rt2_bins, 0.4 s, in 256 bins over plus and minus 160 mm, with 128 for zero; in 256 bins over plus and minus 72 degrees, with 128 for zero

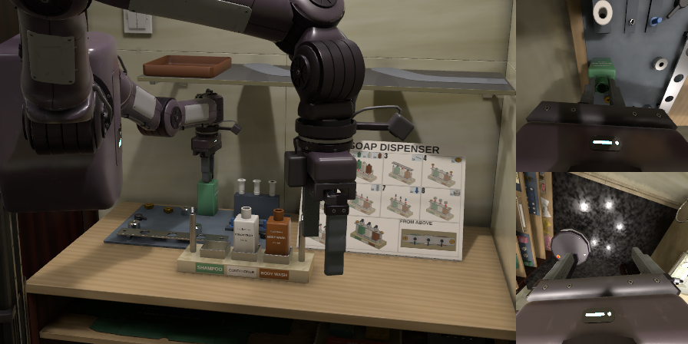R 390 -468 398, 0 0 -100, 0 -100 0, 110. L 350 773 123, 0 -1 -100, -44 -90 0, 23. Base. Camera 195 -1261 721, 14 95 -28, 99 -15 1

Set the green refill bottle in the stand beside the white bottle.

0 128 128 128 128 128 128 0 127 115 143 129 127 125 211 128 128 128
